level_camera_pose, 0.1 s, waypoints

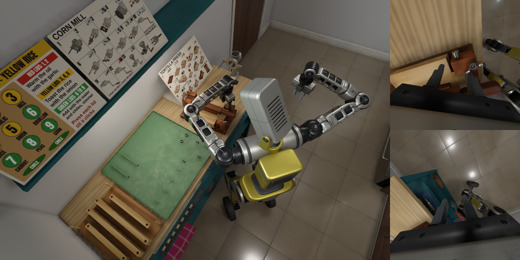R 507 1062 806, -1 100 0, 66 0 -75, 34. L 96 1167 852, 1 100 0, 52 -1 -85, 50. Base. Camera 1279, -8 87 49, 100 9 0
R627766451499600500566500425034 L524792463501600500552499415050 B500500500

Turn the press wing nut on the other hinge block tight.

R626766451 L527792470500600499558499419050
